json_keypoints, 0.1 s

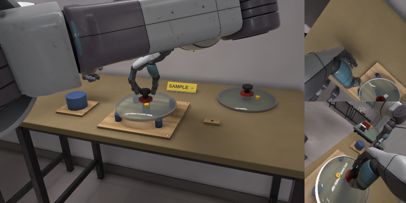R 738 -190 120, 0 1 -100, -1 100 1, 43, tips 21 26 153, 33 89 154, 9 89 154. L 811 68 153, -22 -79 -57, -15 -55 82, 43, tips 21 -27 153, 30 -89 155, 6 -90 154. Camera -171 -568 525, 85 33 -42, 34 -94 -5
{"right": {"points": [738.1, -190.7, 239.8, 738.6, -221.3, 119.6, 737.9, -158.3, 120.1], "thumb": [21.0, 26.0, 153.5], "index": [33.4, 89.3, 154.5], "middle": [9.5, 89.4, 154.1]}, "left": {"points": [836.8, 163.4, 221.5, 806.1, 51.1, 178.9, 815.5, 85.5, 127.3], "thumb": [21.4, -26.6, 153.2], "index": [30.0, -89.4, 154.5], "middle": [5.6, -90.1, 154.5]}}

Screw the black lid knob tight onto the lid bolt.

{"right": {"points": [739.4, -189.4, 240.1, 742.9, -220.3, 120.0, 736.6, -157.3, 120.2], "thumb": [20.9, 26.1, 153.5], "index": [33.3, 89.3, 154.5]}, "left": {"points": [837.2, 163.9, 221.0, 806.4, 51.6, 178.5, 815.8, 85.8, 127.1], "thumb": [21.6, -27.1, 153.3], "index": [30.0, -89.3, 154.6], "middle": [5.6, -90.7, 154.5]}}
